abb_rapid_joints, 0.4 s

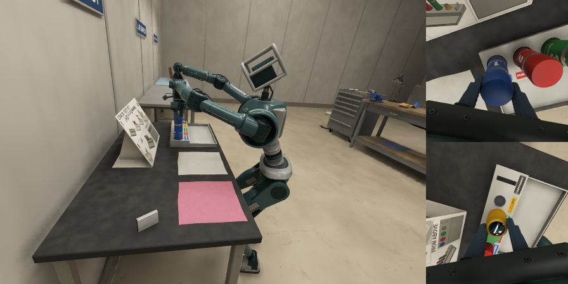R joints 117 19 -112 40 -65 102 -122, 603 -236 252, 1 0 -100, -64 -77 0, 36. L joints 108 4 -97 63 -71 93 -132, 516 -17 167, -1 0 -100, -18 -98 0, 51. Torso joints 282. Base. Camera 131 1092 541, 13 -91 -40, -98 -18 8
T_ROB_R: MoveAbsJ [117.4,18.9,-111.6,40.0,-64.7,101.8,-121.5], vmax, fine, tool0;
T_ROB_R: g_MoveTo 35.7;
T_ROB_L: MoveAbsJ [108.3,3.6,-97.1,62.9,-70.6,93.5,-131.7], vmax, fine, tool0;
T_ROB_L: g_MoveTo 50.5;
Set_torso [282.1];
Set_base [0.0,0.0,0.0];

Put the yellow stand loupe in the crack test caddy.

T_ROB_R: MoveAbsJ [117.4,19.0,-111.6,40.0,-64.7,101.8,-121.5], vmax, fine, tool0;
T_ROB_R: g_MoveTo 0.2;
T_ROB_L: MoveAbsJ [107.2,3.9,-97.5,63.7,-71.3,92.4,-131.3], vmax, fine, tool0;
T_ROB_L: g_MoveTo 64.5;
Set_base [0.0,0.1,0.0];
